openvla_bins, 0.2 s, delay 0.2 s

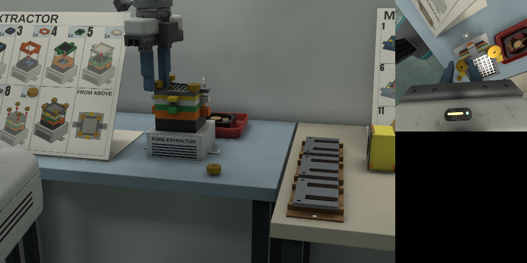R -76 -92 966, 2 96 29, 60 -25 76, 32. Base. Camera 1141, -1 -96 -30

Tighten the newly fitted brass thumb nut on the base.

133 131 119 128 128 128 73 128 128 128
